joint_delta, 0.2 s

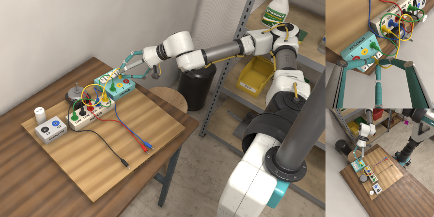R joints 95 74 -106 127 45 -41 52, 649 -254 956, 68 28 -68, 64 25 73, 11, tips 0 -22 200, 7 -1 196, -7 -1 196. Torso joints 318. Camera 64 488 1807, 30 -60 -74, -81 -57 13

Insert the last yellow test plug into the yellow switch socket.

R505498466485469528518505i483499494m517499494 T499
